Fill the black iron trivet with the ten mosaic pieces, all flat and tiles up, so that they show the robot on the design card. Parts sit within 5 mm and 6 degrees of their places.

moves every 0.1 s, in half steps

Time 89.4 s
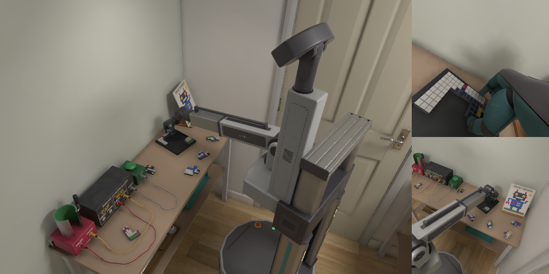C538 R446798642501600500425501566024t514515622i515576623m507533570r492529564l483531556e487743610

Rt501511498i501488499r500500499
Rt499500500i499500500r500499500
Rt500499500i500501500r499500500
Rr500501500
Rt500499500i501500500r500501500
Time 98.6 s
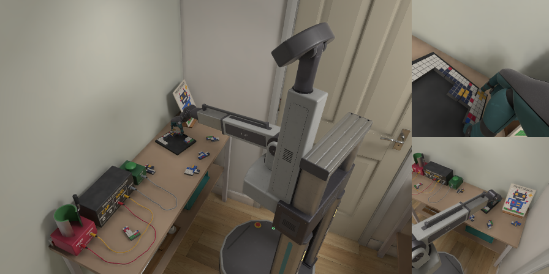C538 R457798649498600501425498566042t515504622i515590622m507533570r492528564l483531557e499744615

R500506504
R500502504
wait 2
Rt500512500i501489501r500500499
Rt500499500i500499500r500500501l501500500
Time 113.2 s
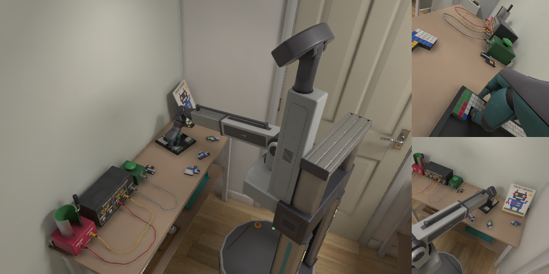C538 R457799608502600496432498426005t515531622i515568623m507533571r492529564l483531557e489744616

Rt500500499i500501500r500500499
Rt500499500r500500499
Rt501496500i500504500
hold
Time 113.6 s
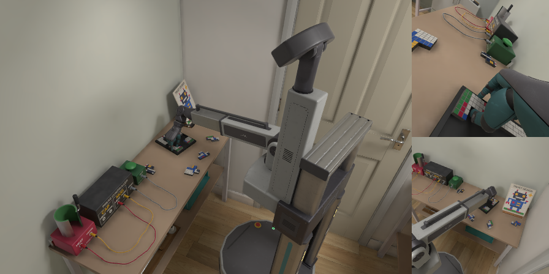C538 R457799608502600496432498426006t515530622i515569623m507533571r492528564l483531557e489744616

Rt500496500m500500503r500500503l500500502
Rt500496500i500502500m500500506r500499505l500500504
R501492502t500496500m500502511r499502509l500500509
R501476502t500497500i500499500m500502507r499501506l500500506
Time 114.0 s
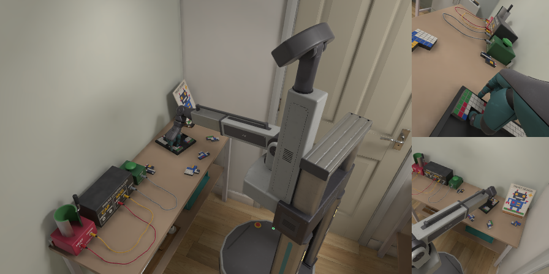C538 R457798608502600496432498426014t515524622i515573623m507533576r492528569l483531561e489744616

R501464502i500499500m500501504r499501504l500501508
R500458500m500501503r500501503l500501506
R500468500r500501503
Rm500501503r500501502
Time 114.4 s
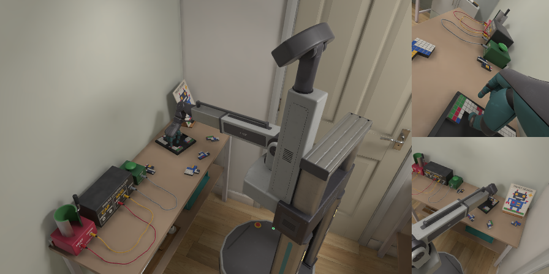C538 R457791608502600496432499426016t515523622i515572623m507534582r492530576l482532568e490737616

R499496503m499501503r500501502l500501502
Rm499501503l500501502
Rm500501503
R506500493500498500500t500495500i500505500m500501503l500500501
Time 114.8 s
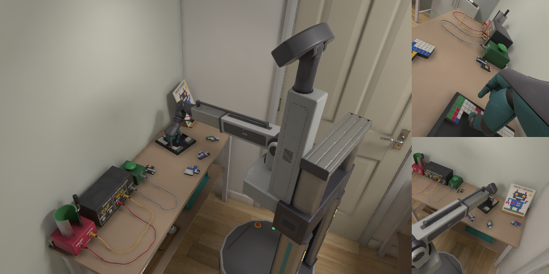C538 R457790608502600496432499426016t515523622i515572623m506535585r492531578l482532570e489737616

R515502478500494500500t500492500i500508500m500501502
R527502458501490502500t500489500i500511500
R541502439501484502500t500488500i500512499
R552502423501480502500t500488500i500512499
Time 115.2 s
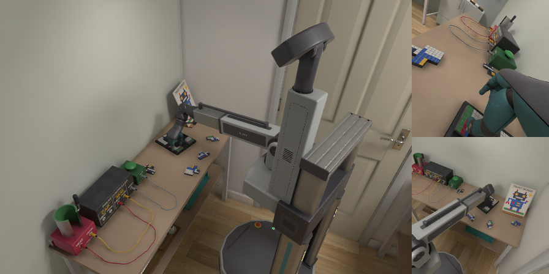C538 R462790599502600497438498421033t515512622i515583623m506536587r492531578l482532570e494737608

R556504413503478501500t500488500i500511498
R558504407502478499500t500488500i500511498
R559504409500478500500
R557506410500476500500
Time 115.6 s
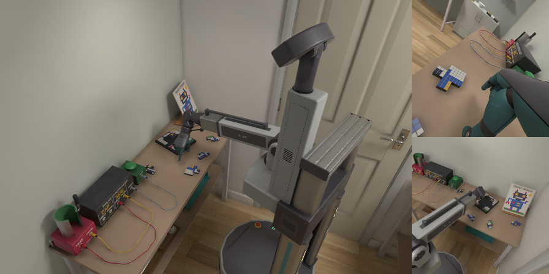C538 R474791579501600499452500412053t515498622i515597621m506536587r492531578l482532570e503737591

R555510415500478500500
R545516428500482500500
R533524446500486500500
R521522469498492501500
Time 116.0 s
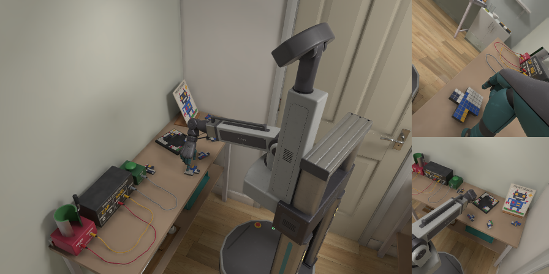C538 R484795564500600500464500407055t515497622i515598620m506536587r492531578l482532570e510739577

R509512490498496501500
hold
R499500503
hold
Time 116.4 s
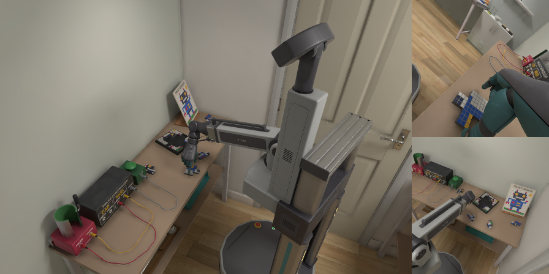C538 R485796562500600500466500406055t515497622i515598620m506536587r492531578l482532570e511740576

R501504502
R501510502
R499516503
R499520503
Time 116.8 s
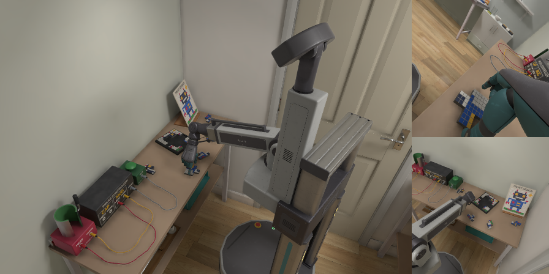C538 R485799562500600500466500406055t515497622i515598620m506536587r492531578l482532570e511742576

R501520502
R501514502
R499508503
hold
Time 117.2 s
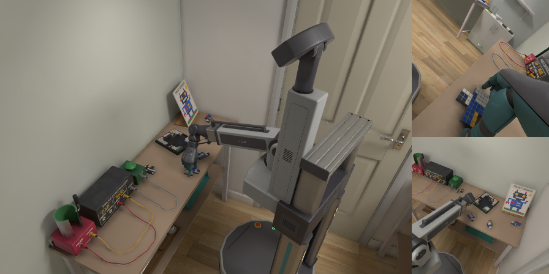C538 R485802562500600500466500406055t515497622i515598620m506536587r492531578l482532570e511745576

hold
R501500502
hold
Rt500504500i500497501
Rt500507500i500494501
Rt500510500i500491502
Rt500508500
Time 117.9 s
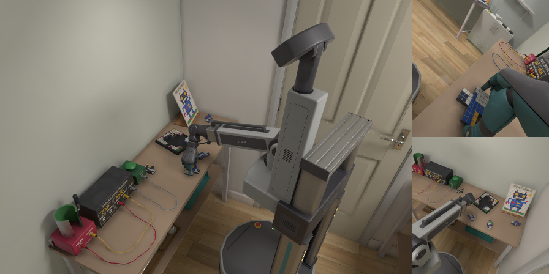C538 R485802562500600500466500406047t515502622i515593621m506536587r492531578l482532570e511745576

Rt500504501i500497501m500499499r500500499
Rt500512500i500489501m500498496r500499496l501499497
Rt501520499i501481501l502499496
Rm500498496r500499496
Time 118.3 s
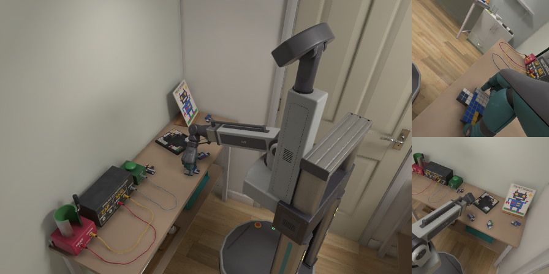C538 R485801562500600500466500406044t515504622i515591622m506535584r492530576l482532568e511745576

R501492502t501522498i501479501m500498496r500499496l502500496
R501480502t501520499i501481502m501498496r500499496l501499496
R499468507500506500500t501516499i501485501m501499496r500499496l501499496
R496458515500516500500t501517499i501483501m501499496r500499496l501499496
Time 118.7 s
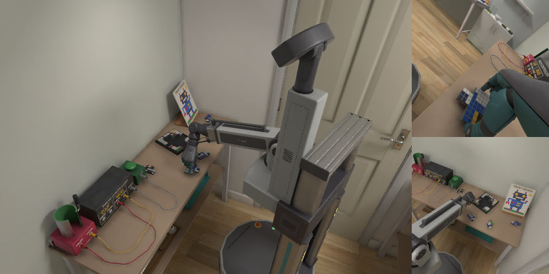C538 R485798562500600500464500407042t515504622i515591622m507533580r492529572l484531563e511742576

R490460526500530500500t501521498i501481501m500499496r500499496l501500496
R486472539500544500500t501522498i501480501m500499496r500499496
R484484548500554500500m500499496r500499496l500500498
R480494554500562500500m500500496r500500496l500500498
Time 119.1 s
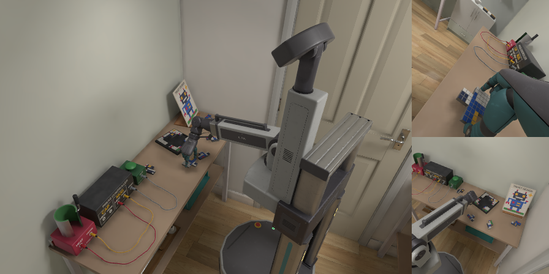C538 R483791568500600500443500418042t515504622i516591622m507532575r492528568l484530559e515736579

R479500557500564500500
R479500557501564502500
R477500558501566502500m500501498r500500497l500501500
R479502557501566502500
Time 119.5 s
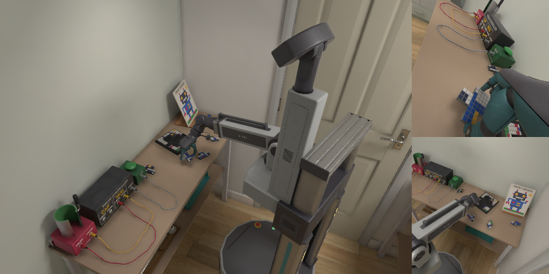C538 R477791581500600499409500458042t515505622i516591622m507532572r492528566l483530557e520736581

R481502556502566499500
R480500554502566499500
R482500554503566501500
R485500550503564501500
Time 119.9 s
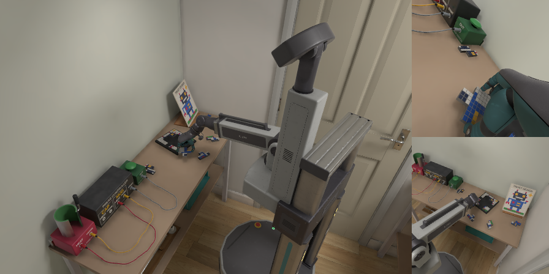C538 R474791591500600499400500499042t515505622i516591622m507533571r492528565l483531557e520736580

R487502549503566501500
R488502547502566499500
R489500546500566500500
R489500546503566501500
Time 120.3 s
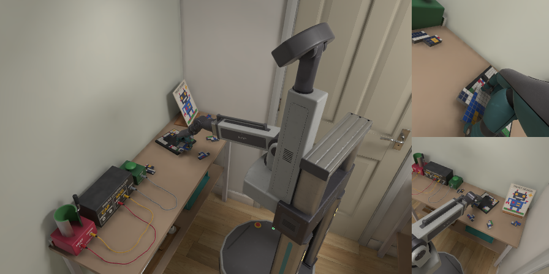C538 R471791602500600499414501551042t515505622i516591622m507533571r492528565l483531557e516736578

R491500545502566499500
R492500543502566499500
R492500543502564499500
R492500543502566499500
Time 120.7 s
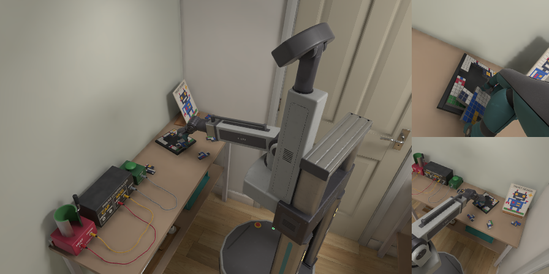C538 R469791612499600499447500585042t515505622i516591622m507533571r492528565l483531557e508736577

R492500543502566499500
R490500543502566499500
R490500543501566497500
R490502543501566497500
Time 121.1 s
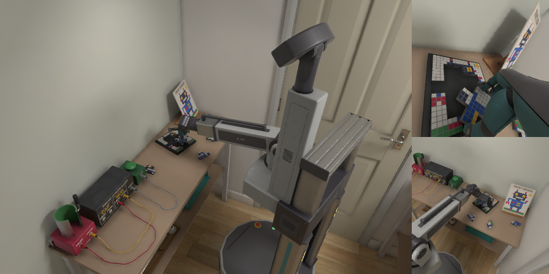C538 R467791620499600500493500600042t515505622i516591622m507533571r492528565l483531557e494736580

R489502546501564497500
R489502546499564498500
R489502546500564500500
R490504543502562499500
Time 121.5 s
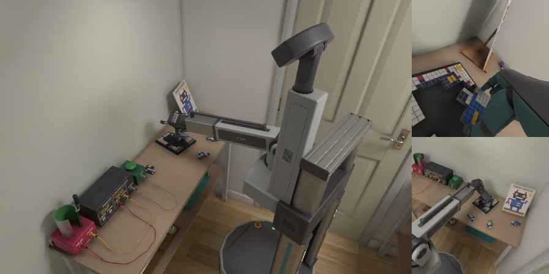C538 R465791630499600500540501592042t515505622i516591622m507533571r492528565l483531557e479737590

R492508536501552497500
R494514527499538498500
R496514517500522500500
hold
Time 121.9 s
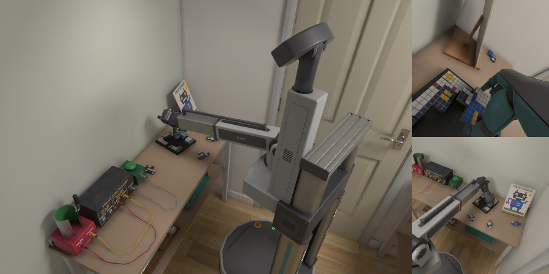C538 R464794635500600500565500576042t515505622i516591622m507533571r492528565l483531557e470740598

hold
hold
R500504500499500498500
R500510500498500496500
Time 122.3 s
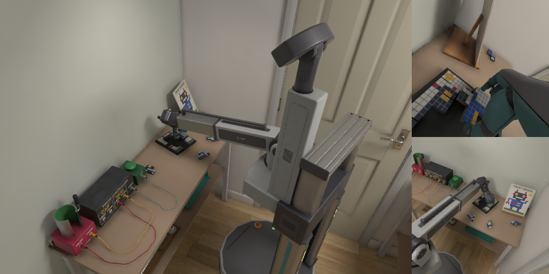C538 R464794635500600500566500576042t515505622i516591622m507533571r492528565l483531557e469740598

R500514500
R500516500
R501514502
R501512502
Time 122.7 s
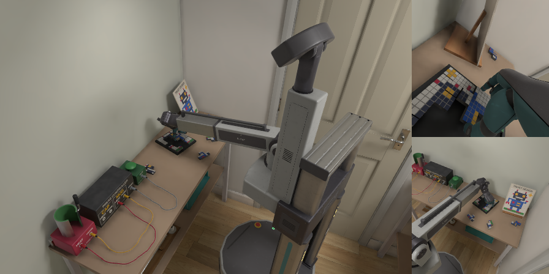C538 R464798635501600500565499576042t515505622i516591622m507533571r492528565l483531557e468743598

R502508504
R503502503
R503500503
hold
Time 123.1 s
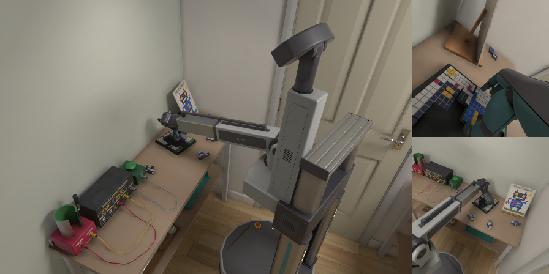C538 R464799635501600500565499576042t515505622i516591622m507533571r492528565l483531557e469744599

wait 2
Rt501511500i500490501
Rt500501500i500501500r500500501
Rt500499500r500499500
Rr500500499
